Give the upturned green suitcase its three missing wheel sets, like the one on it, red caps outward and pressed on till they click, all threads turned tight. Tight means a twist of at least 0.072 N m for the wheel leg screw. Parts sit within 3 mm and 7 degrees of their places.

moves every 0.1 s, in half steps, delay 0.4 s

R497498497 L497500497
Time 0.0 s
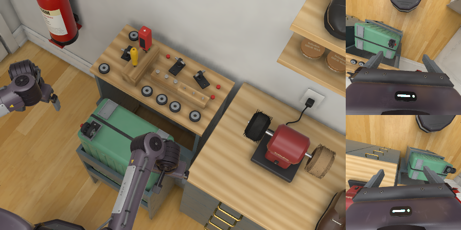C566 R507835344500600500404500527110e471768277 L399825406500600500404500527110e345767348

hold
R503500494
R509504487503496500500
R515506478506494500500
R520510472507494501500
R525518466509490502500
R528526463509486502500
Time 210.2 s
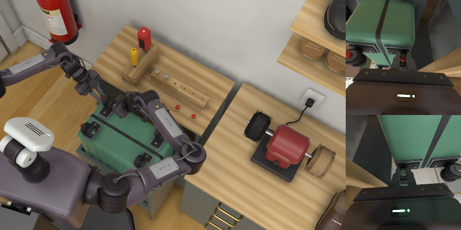C566 R453908444451582531446500416017e528839360 L438909453551579468553500585017e347835428

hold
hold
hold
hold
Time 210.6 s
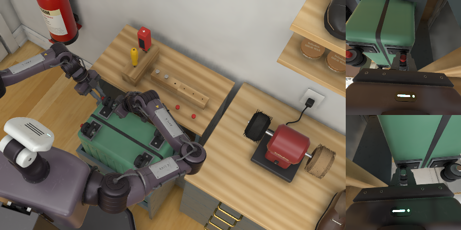C566 R453908444451582531446500416017e528839360 L438909453551579468553500585017e347835428

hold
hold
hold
R496498499500500500510 L501498496501500499510
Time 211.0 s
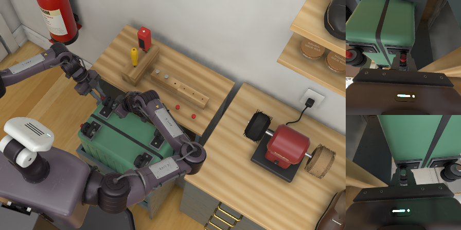C566 R453908444451582531446500416017e528839360 L438909453551579468553500585017e347835428

L501498496501500499509
hold
hold
hold
hold
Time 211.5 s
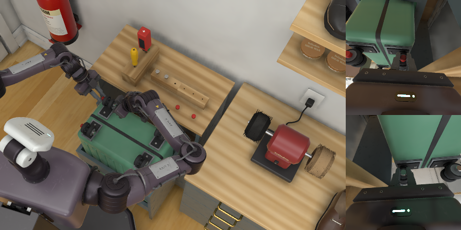C566 R453908443452582531446500416017e528839360 L438909453552579468553499585017e346836428

R503500497 L496498499
R510498493 L487498505
R516498488 L481498509
R512498490 L482498508
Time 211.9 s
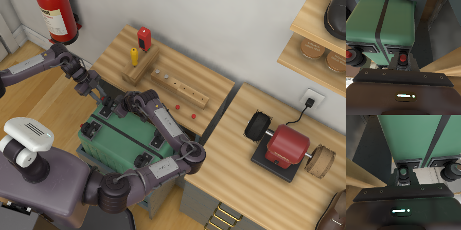C566 R453908444451582531446500416027e527839361 L439909453552579468553499585026e346836428

L489498503
hold
L499500499
R500500497500500500480 L499500499500500500481
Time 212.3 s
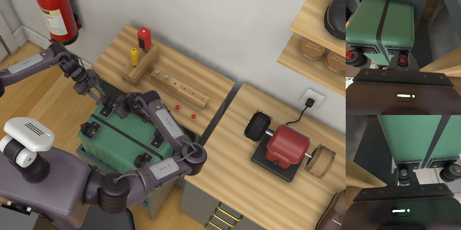C566 R455908442451582531446500416027e529838358 L436909454552579468553499585026e345835428

hold
L500498497
R499498499
hold
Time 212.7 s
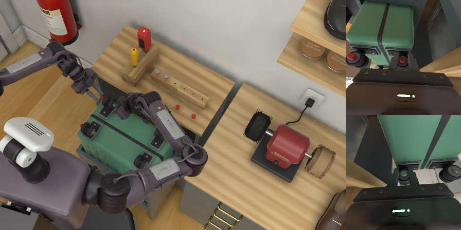C566 R455908442451582531446500416027e529838358 L435909455552579468553499585026e345835428

hold
R499498499 L500498497
R493498502 L504498493
R490498505 L508498491
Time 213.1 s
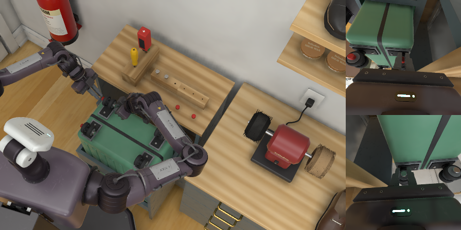C566 R455908442451582531446500416005e529838358 L435909455552579468553499585004e345835428

R492498503 L507498493
R492496503501500501500 L505496494
L505496494499502499500
R490496502
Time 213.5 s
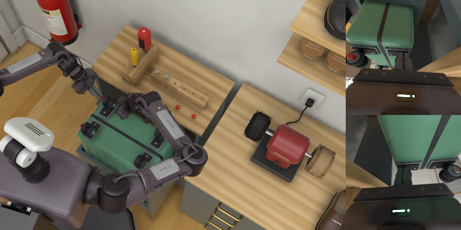C566 R455908442451582531446500416003e528839359 L436909454552579468553499585004e345835428

hold
hold
L504498493
hold
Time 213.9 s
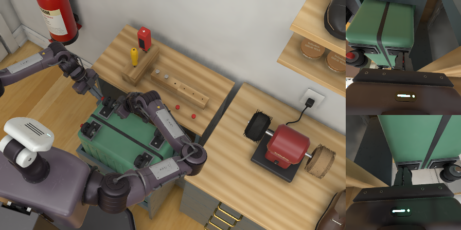C566 R455908443452582531446500416003e528839359 L436909454551579468553500585004e346835428

hold
hold
hold
hold
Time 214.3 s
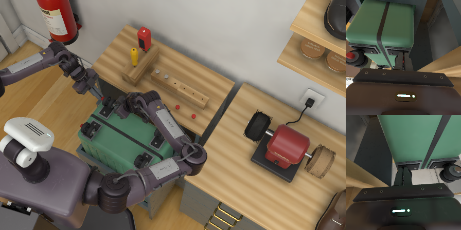C566 R455908443452582531446500416003e528839359 L436909454551580468553500585004e346835428

hold
hold
hold
hold
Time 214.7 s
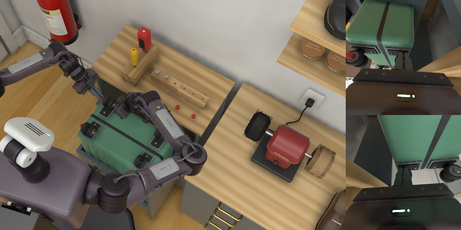C566 R455908443452582531446500416003e528839359 L436909454551580468553500585004e346835428

hold
hold
R487494505 L508498491
R482494508 L512496487
R478494509 L516496485
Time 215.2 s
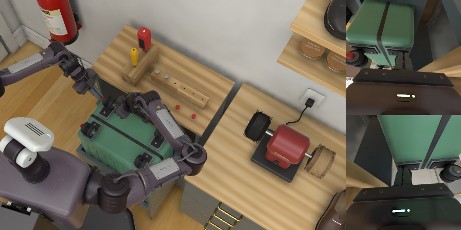C566 R455908443452582531446500416003e528839359 L436909454551580468553500585004e346835428

R474492511 L519496485
L518496484
hold
R480492507 L511498488
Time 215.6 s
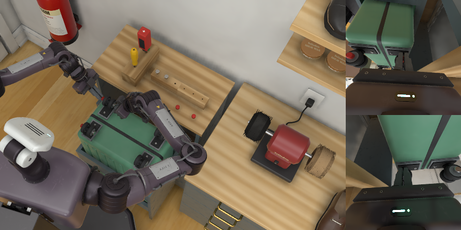C566 R455909443453583530446500416003e528839360 L437909454551580468553500585004e346835428

R487492502 L504498493
R490494502 L503500494
R490496502
hold
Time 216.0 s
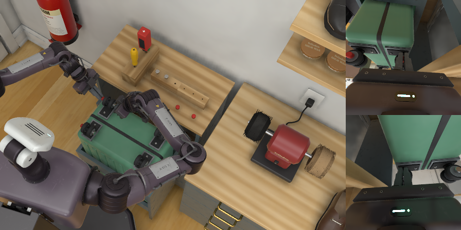C566 R455909443453583530446500416003e528838360 L437909454550580469553500585004e346835429

hold
hold
hold
hold
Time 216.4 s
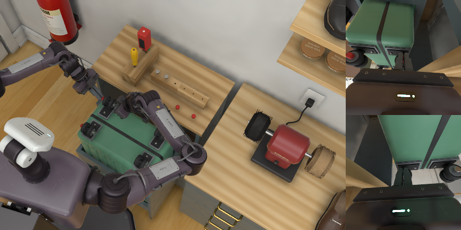C566 R455908443452582531446500416003e528839359 L437909454551580468553500585004e346835428

hold
hold
hold
hold
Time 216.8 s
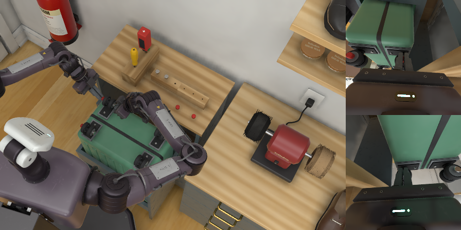C566 R455908443452582531446500416003e528839359 L437909454551579468553500585004e346835428

hold
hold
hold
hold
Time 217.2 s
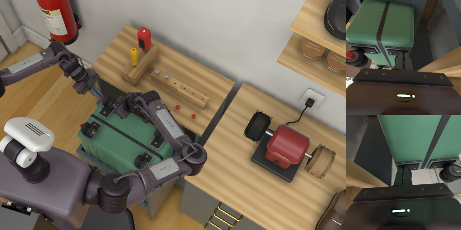C566 R455908443452582531446500416003e528839359 L437909454551579468553500585004e346835428

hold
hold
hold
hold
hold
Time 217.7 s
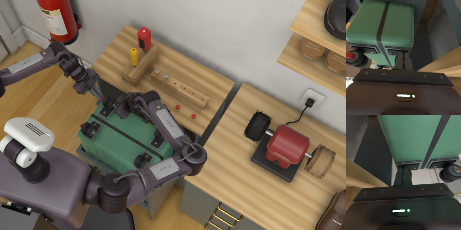C566 R455908443452582531446500416003e528839359 L437909454551579468553500585004e346835428

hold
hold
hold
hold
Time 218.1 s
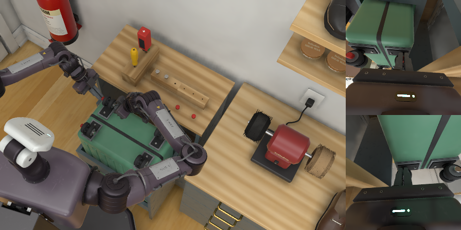C566 R455908443452582531446500416003e528839359 L437909454551579468553500585004e346835428

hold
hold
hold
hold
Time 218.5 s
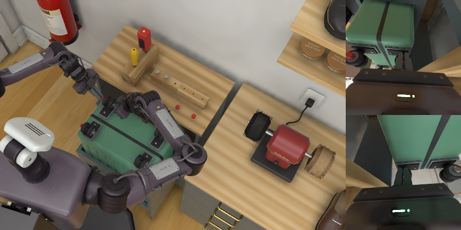C566 R455908443452582531446500416003e528839359 L437909454551579468553500585004e346835428

R499494499 L496494499
R505488494 L489490503
R522480485503498497500e514482485 L479476508504502498500
R542468478505494491531e520470478 L479458511510504498530
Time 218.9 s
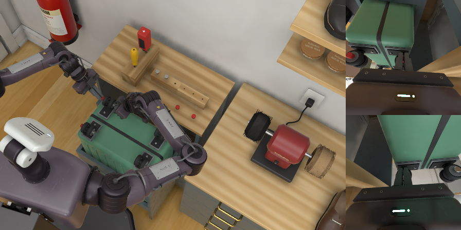C566 R455908443452582531446500416003e528839359 L437909454551579468553500585004e346835428

R567458477512486475500 L496432504525512496500
R588454478519478458500 L520412493541522494500
R608454480524468441500 L542400487555530493500
R622460479524460427500 L559398486566536496500
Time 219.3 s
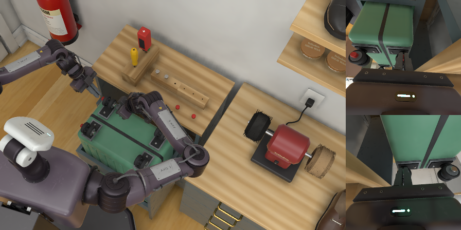C566 R460904440453582532448504415003e532835355 L433904456552580469555497584004e342832428

R629464480522456420500 L572406493572538498500
R631466482516456417500 L578420498572540501500
R631472482509458416500e509472476 L582436505571540505500e564446516
R629476480503458416500e509478470 L587450515570538510500
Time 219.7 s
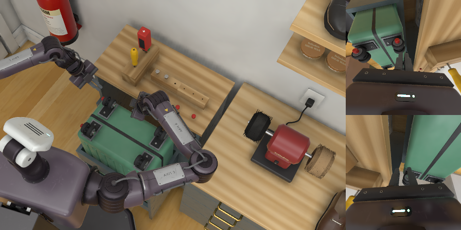C566 R483895436482590539477535409034e537825348 L442883455551586492570464561004e339823429

R628480479499460415500e508488464 L590464523570538515500
R625484479493464415500 L595478530570536518500
R607494481492470425500 L601492538572534522500
R583506486492478441500 L602506545571532527500
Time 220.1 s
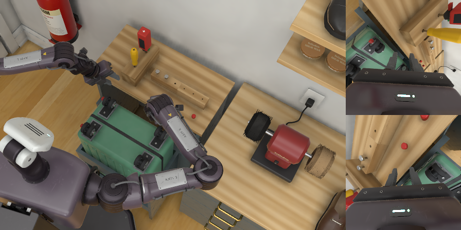C566 R511888432523585548533539414034e539819339 L460868456550583523584447512034e352812432

R552510491494488462500 L600520548565528527500
R524512495496494480500 L591532548558524526500
R506508497500498492500 L567534540543516521500
L539530525527510512500
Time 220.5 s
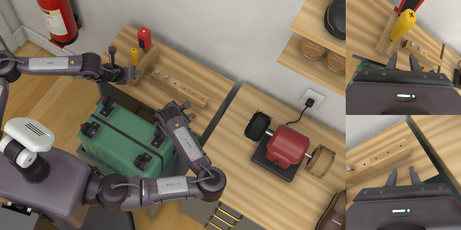C566 R535887428553566553566507425034e541819330 L483867464546571552588470464034e376805429

L516520512514504505500
L500512503
hold
R499498499 L496502499499500499500
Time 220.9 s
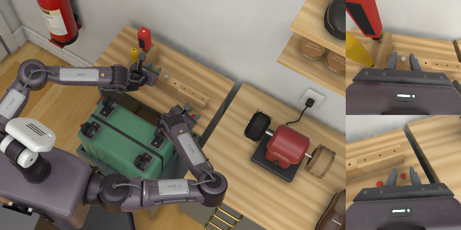C566 R539890428558562553568500426034e541819329 L499873473544558568584499446034e396807422

L499500499
hold
hold
hold
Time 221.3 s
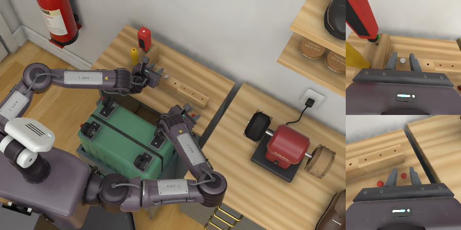C566 R539889428558562554568500426034e541819329 L500875473544557569584500446034e397809421

R496498499
R494498500
hold
hold
hold
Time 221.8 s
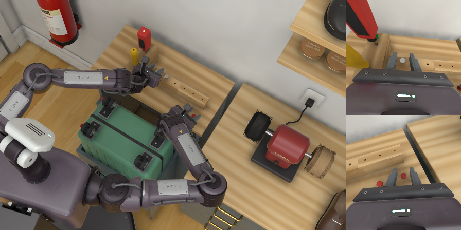C566 R539889428558562553568501426034e541819329 L500875473544558569584500446034e397809421

R497504497 L496504499
R497512497499500499500 L496512499
R497520497 L497520500
R497524500 L497524500
R497516500 L497516497
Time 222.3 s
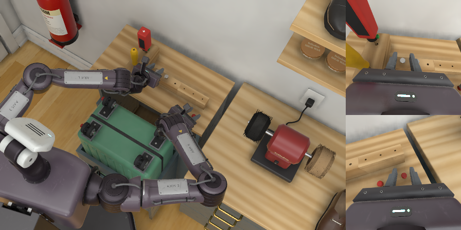C566 R538890428558562554568501426034e541820329 L500875473544558569584500446034e397809421

R496504499501500499466 L497504497501500499466
L497500497
R497498497500500500500
hold
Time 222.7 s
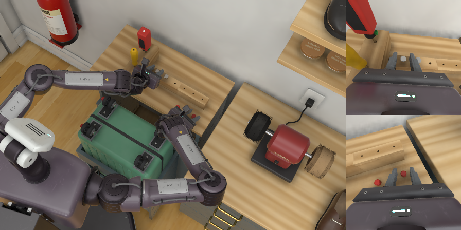C566 R538895428558562553568499426034e541821330 L500880474544558569584500446034e397811421

hold
hold
R497496500 L497496497
R497488500 L497490497
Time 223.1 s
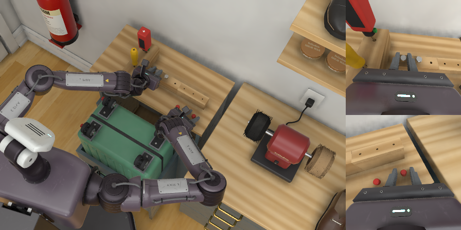C566 R538895428558562553568500426023e541821330 L500881474544557569584500446017e397812421

R496480496502502504500 L496478499e506486497
R490478491504506517500 L496458499
R484480482506512532500 L497442497500500500500
R473492473508520556500 L494440495496498499500
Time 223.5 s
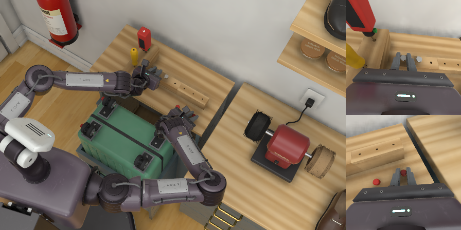C566 R538895428558562553568500426017e541821330 L500880473544557569584500446017e397811421

R465506468509528576500 L492450488488496495500
R459512462507536585500 L488478475472488486500
R456514459502540589500 L483510457454480477500
R456514459497542589500 L473542440435470470500
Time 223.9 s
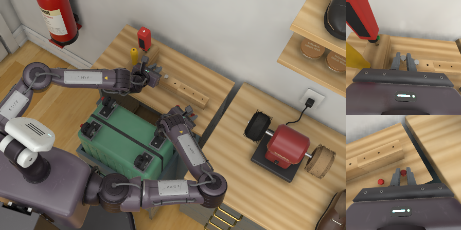C566 R536891425549570552561515422017e541819324 L500871473544557569584500446017e396805421

R456512459490544588500 L469562428421462468500
R453512460483544587500 L468572422415458471500
R456510459478542583500 L470572421415454477500
R462512462475538575500 L468570419416452482500e476570502
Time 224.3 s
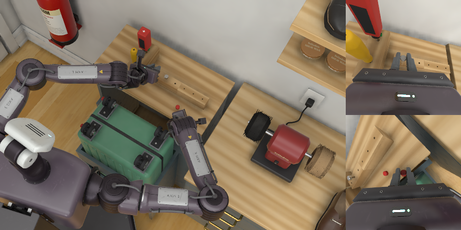C566 R527894417511588546516544412017e540817313 L497869466545568557588475460017e390809425

R467514467476532565500 L468568416413450488500
R476516478482522543500 L468566419412450495500
R485518486488512525500 L467566421415452501500
R491512495 L470562429425458505500
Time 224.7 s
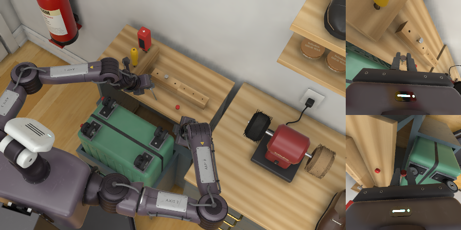C566 R518896408468587537462524411017e540817309 L491885449548585523584448516017e382825428

L475556442438464508500
R499500499500500500500 L484544461459476506500
L491530478479488502500
L495516490
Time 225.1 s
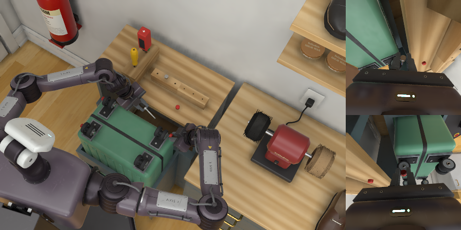C566 R514900404448579533446500416017e540818310 L484899432548586485566476572017e378841425

L497504497499500501500
hold
hold
hold
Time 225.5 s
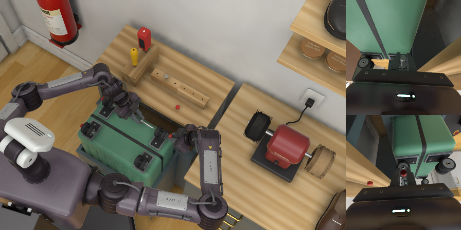C566 R514901404448579533446500416017e540818310 L481908425549582469554500584017e377847422

R497510500 L501498499500500497500
R497522500 L506500497498500496500
R497532500 L507500495498500496500
R496534502500498497500 L508498494
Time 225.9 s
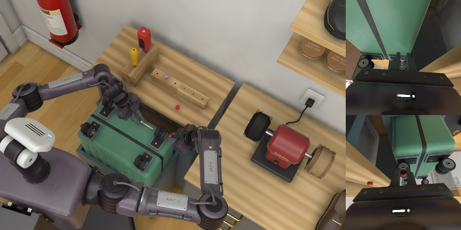C566 R514901404448579533446500416017e540818310 L481908425548582469554500584017e378847422

R493522502 L509498490
R492508503 L511498488
R490500502 L516498485
R490498502 L523498483
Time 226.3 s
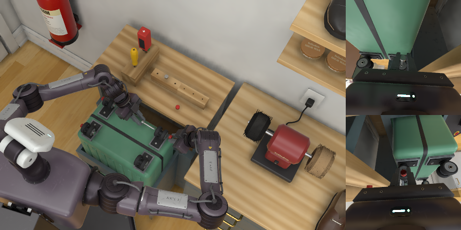C566 R514906405448579533446500416017e540819313 L483909425550581468554500584017e379847422

R489496506 L526498480
R488498508 L527498479
R490498505 L527498479
L526498480
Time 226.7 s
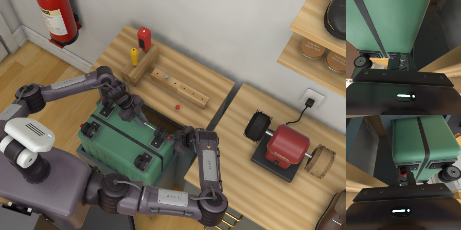C566 R512909406449579533447500415017e540820314 L487909422550581468554500584017e382847421

L521498484
L515498487
L508496491
R494498500
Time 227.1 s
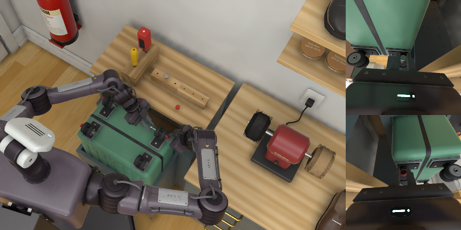C566 R511909407449579533447500415017e540820315 L493909418550581468554500584017e388846418

hold
R494498500501500501500
hold
hold
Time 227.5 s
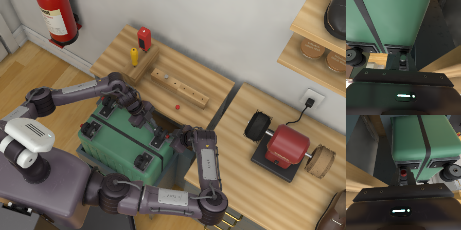C566 R511909407449579533447500415017e540820315 L496909416550581469554500584017e390846417

hold
hold
hold
hold
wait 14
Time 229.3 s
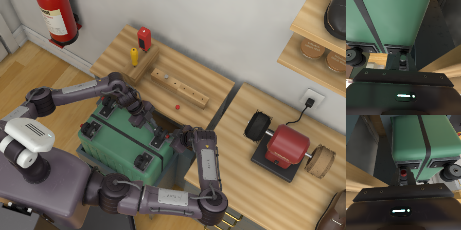C566 R511909407449579533446500416017e540820315 L496909416550581469554499584017e390846417

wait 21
R494498500500500500510 L500498497499500499510
R494498500500500500509
hold
hold
hold
L497498497
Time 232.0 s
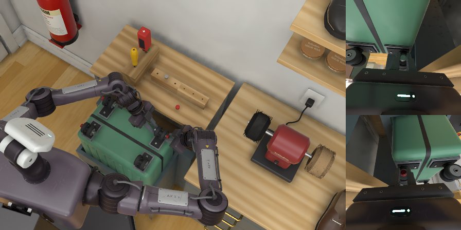C566 R511909407449579533446500416017e540820315 L496909416550581468554500584017e391846417

hold
R504498493 L490498502
R514498488 L481498509
R516498488 L481498509
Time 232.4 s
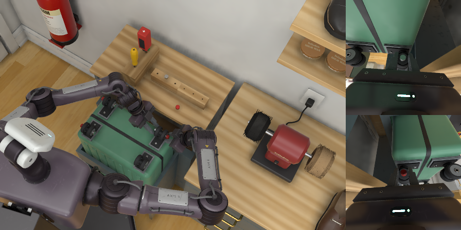C566 R510909407448579533446500416026e540820315 L497909416550581468554500584027e391846417

R510498493
hold
hold
R499498499500500500481 L496498499500500500480
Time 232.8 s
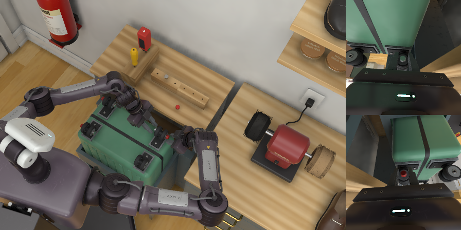C566 R513909405448579533446500416026e540820314 L494909417550581468554500584027e388847418

L496498499
hold
hold
L499498499
hold
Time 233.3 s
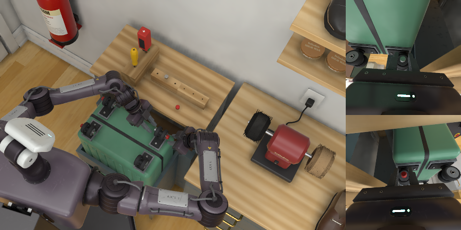C566 R514909405448579533446500416026e540820313 L494909418550581468554500584027e388847418

R496498499
R490496502 L503498494
R487496505 L508496491
R490498505 L507496493
